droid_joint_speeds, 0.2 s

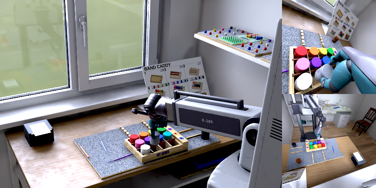R joints 0 78 23 -36 -63 72, 611 -88 130, 0 0 -100, 50 -87 0, 18, tips 15 19 122, 15 72 123, 7 32 70, -8 28 64, -17 31 57. Torso joints 691. Base. Camera -386 1012 1000, 64 -65 -41, -70 -71 3

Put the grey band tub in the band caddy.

[0.01, -0.06, 0.006, -0.02, 0.05, 0.03, 0.97, 0.000, 0.000, 0.000, 0.000, 0.000, 0.000, 0.000, 0.000, 0.000, 0.000, 0.000, 0.000, 0.000, 0.000, 0.000, 0.000, 0.000, 0.000, 0.00]
